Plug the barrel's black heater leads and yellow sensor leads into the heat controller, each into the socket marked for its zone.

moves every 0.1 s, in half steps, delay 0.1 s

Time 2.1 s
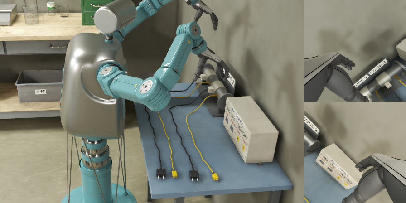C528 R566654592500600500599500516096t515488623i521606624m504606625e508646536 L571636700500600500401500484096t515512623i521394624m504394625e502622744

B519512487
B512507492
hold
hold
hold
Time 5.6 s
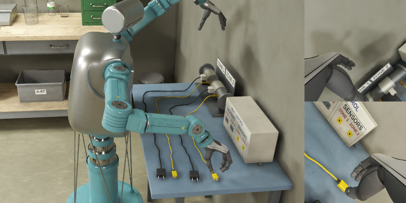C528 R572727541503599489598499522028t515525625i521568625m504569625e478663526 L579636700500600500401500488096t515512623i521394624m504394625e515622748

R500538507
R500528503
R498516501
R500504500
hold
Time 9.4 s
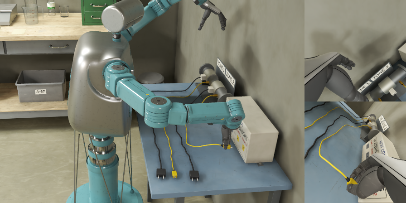C528 R584718569503600492515508599013t515533624i521561625m504561625e513665538 L579636700500600500401500488096t515512623i521394624m504394625e514622748

R515504521509468491500
R528516519509472491500
R540530515507476493500
R539532509505484497500
R529526506503490498500
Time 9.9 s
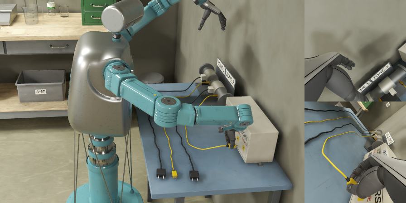C528 R592722575511599501489500599013t515533624i521561625m504561625e522668545 L579636700500600500401500488096t515512623i521394624m504394625e514622748

R516514501
hold
hold
hold
R510498500502502499500
R517498500503502500500
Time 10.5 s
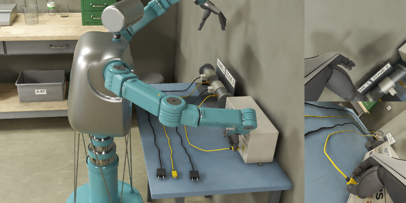C528 R595725575512599502486499599013t515533624i521561625m504561625e526670550 L579636700500600500401500488096t515512623i521394624m504394625e514622748

R517498500
R514498502
R508500501
hold
Rt500517494i499487495m501494497
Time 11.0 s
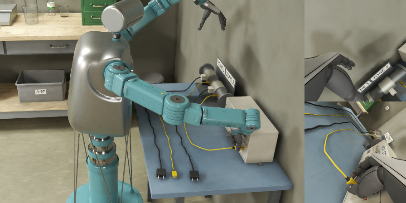C528 R598724575512599503487498599013t516533624i521561625m504561625e530670554 L579636700500600500401500488096t515512623i521394624m504394625e514622748

hold
Rt500522492i499483494m500492497
R509500499t503536482i499474488m500487494
R515500497t505544474i499468483m501484492
R519500496t505544473i499468482
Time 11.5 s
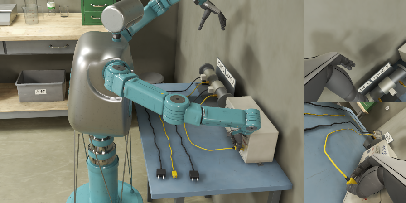C528 R598724575511599503487498599012t516534624i521560625m504561625e531670555 L579636700500600500401500488096t515512623i521394624m504394625e514622748

R521500495t505544474m500482491
R524500495i498467482
R521500495
R521500495t506544472i498467482m502483491
hold
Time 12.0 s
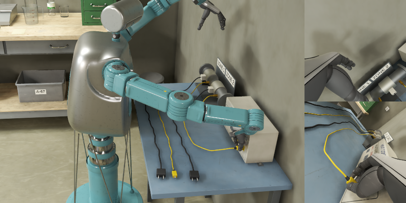C528 R600724575510599504486498599011t517536623i521561626m503562625e535671561 L578636700500600500401500488096t515512623i521394624m504394625e514622748

R518500494
hold
hold
R510500497
R503500498
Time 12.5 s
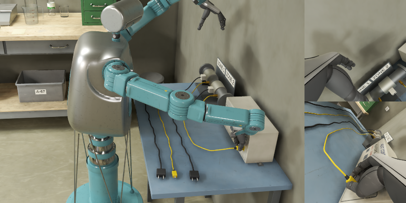C528 R601724575510599504486498599011t519537623i522562626m506563625e536671562 L578636700500600500401500488096t515512623i521394624m504394625e514622748

R498500501
R496500501
hold
R498500501
hold
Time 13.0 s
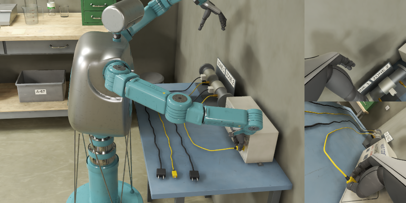C528 R600724575512599503487498599011t517536623i522562626m506563625e532671557 L579636700500600500401500488096t515512623i521394624m504394625e515622748

hold
Rt503524489i499482493m499490496
Rt501500500i500499500m500499500
R500500500t500499500i500501500m500501500
R500500500t500499500i499502500m501502500
Ri500502500m501502500
R500496500t500499500i500502500m500503500
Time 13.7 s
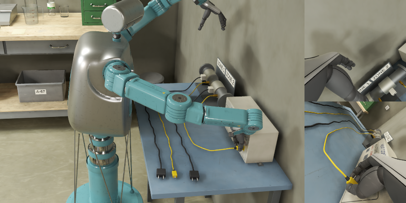C528 R600724575512599503487498599017t517533624i522564626m506565625e532671557 L579636700500600500401500488096t515512623i521394624m504394625e514622748

R494480499t499490500i500507500m499508500
R486462498t499483500i499512499m499513500e481478474
R475450493500508503500m499510500e465470458
R467450489496516505500t499493501m499504500
R467470484494526509500i500502500
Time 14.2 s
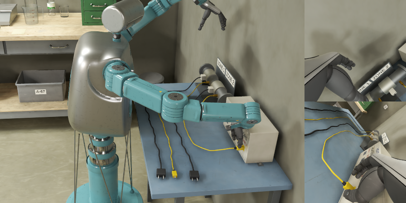C528 R596716574511599502491499600044t516518624i521576625m505577626e528667552 L579636700500600500401500488096t515512623i521394624m504394625e514622748

R470494482493532510500
R473504480493536510500
R473504480494536512500
R473504480494536512500
R473506480493536510500
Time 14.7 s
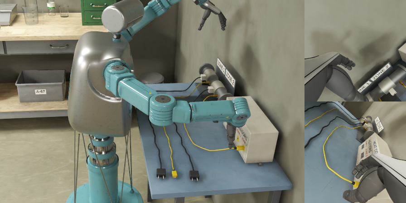C528 R589714569502600494518506598045t515517625i521577625m504577626e517664541 L579636700500600500401500488096t515512623i521394624m504394625e515622748

R473506480491534511500
R472506478492534513500
R473506480493536510500
R472504478493536510500
R472504478494536509500
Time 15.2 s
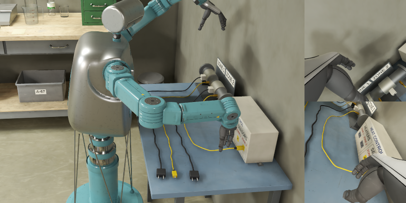C528 R581716563489599488548516586045t515517625i521577625m504577626e508663535 L579636700500600500401500488096t515512623i521394624m504394625e514622748

R472506478493536507500
R471506476493538505500
R470504475497538502500
R467504474497536500500
R467506474497536495500
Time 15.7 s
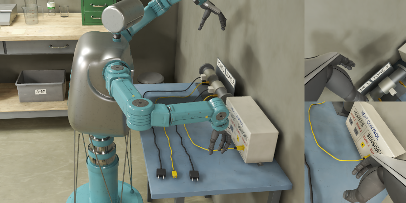C528 R572717556478597489576524561045t515517625i521577625m504577626e497663530 L579636700500600500401500488096t515512623i521394624m504394625e514622748

R467506477499536491500
R467506477499536488500
R465506476498536487500
R464506474496534488500
R460510472494532485500e427506493
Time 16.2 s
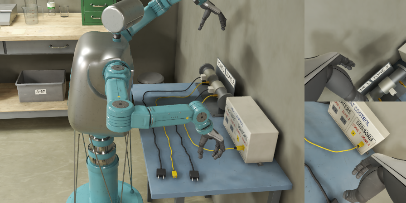C528 R563719550485599493594516531045t515517625i521577625m504577626e481663526 L579636700500600500401500488096t515512623i521394624m504394625e514622748

R457514471494530482500e424504500
R458514476494524482500e426502503
R463514479491520484500
R474510484494514487500
R482506488496510491500
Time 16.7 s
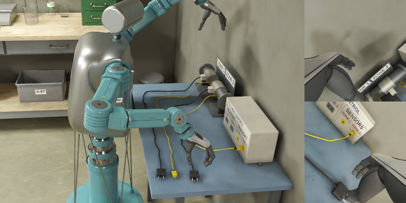C528 R553722543499599489600502508045t515517625i521577625m504577626e462663527 L579636700500600500401500488096t515512623i521394624m504394625e515622748

R490504493
R496502498
hold
hold
R501514504500502500500
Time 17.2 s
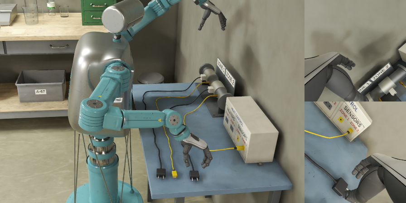C528 R551723542501599488600499505045t515517625i521577625m504577626e457663527 L579636700500600500401500488096t515512623i521394624m504394625e515622748

R501530509
R501540512500502500500
R500542510500504500500
R500538507
R500528503
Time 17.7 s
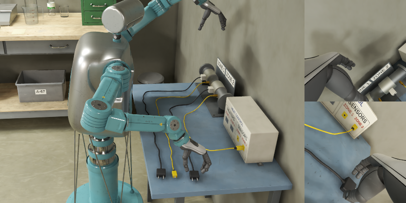C528 R552732544501599488600499502045t515517625i521577625m504577626e460663527 L579636700500600500401500488096t515512623i521394624m504394625e515622748

R500514500
hold
R500500500
hold
Rt500504500i500498500m500497500
R500502500t500506500i500495500m500495500
Rt500506500m500495500
